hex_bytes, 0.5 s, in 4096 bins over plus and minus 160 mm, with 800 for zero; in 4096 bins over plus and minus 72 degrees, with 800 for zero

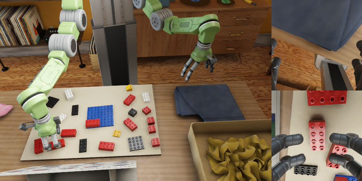R -360 764 480, 0 100 0, -29 0 96, 38, tips 18 -27 130, 18 27 131, -18 27 131, -18 -27 130. L 289 681 803, 0 100 0, -90 0 -43, 126, tips 18 74 147, 18 -74 147, -18 -74 147, -18 74 147. Base. Camera 824, -2 71 71, 100 2 0

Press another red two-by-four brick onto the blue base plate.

80380D9A38077FC7EBB37800800800800800800800800800800800800800800800800800800000800800800800800800800800800800800800800800800
